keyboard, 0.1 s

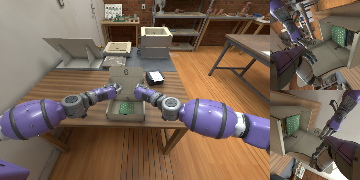R 37 390 414, 3 26 97, -100 0 3, 0, tips 16 28 124, 22 42 123, 6 42 122, -10 43 56. L -124 391 418, 3 26 97, -100 0 3, 54, tips 15 -9 124, 24 -78 125, 6 -78 125, -10 -40 66. Base. Head 14 45. Camera 1308, 0 71 71, 100 0 0

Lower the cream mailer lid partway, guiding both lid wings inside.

R> index 0 -2 0 L> x6 index 0 1 0 middle 0 1 0
